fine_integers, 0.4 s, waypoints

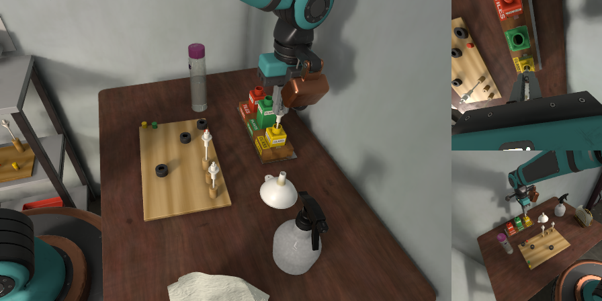R 682 -66 128, 0 0 -100, 95 -30 -1, 9. Camera 291 -460 522, 39 60 -70, 85 -52 2
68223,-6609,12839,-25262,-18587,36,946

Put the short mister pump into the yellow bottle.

68154,-6586,9408,-25290,-18600,25,0
